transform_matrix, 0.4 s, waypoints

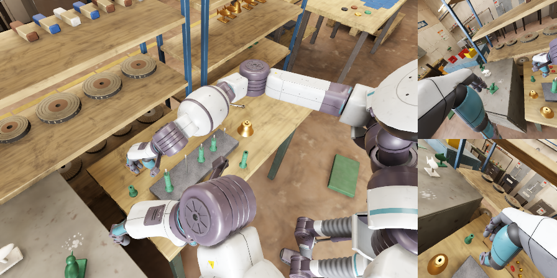R 822 134 180, 1 0 -100, 100 -5 1, 40, tips 21 28 153, 33 88 154, 9 88 155. L 594 399 436, 0 -1 -100, -97 -24 0, 119, tips 21 14 152, 30 -130 154, 6 -130 154. Base. Camera 445 544 992, 20 -61 -77, -94 -34 3
right matrix: 0.052 0.999 0.011 0.822 0.999 -0.052 -0.005 0.134 -0.004 0.011 -1.000 0.180; gripper: 0.040; thumb: 0.021 0.028 0.153; index: 0.033 0.088 0.154; middle: 0.009 0.088 0.155
left matrix: 0.244 -0.970 0.002 0.594 -0.970 -0.244 -0.007 0.399 0.007 -0.001 -1.000 0.436; gripper: 0.119; thumb: 0.021 0.014 0.152; index: 0.030 -0.130 0.154; middle: 0.006 -0.130 0.154
base: 0.000 0.000 0.000

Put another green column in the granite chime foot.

right matrix: 0.019 1.000 0.001 0.894 1.000 -0.019 0.002 0.165 0.002 0.001 -1.000 0.091; index: 0.033 0.089 0.154
left matrix: 0.244 -0.970 0.003 0.593 -0.970 -0.244 -0.008 0.399 0.008 -0.001 -1.000 0.436
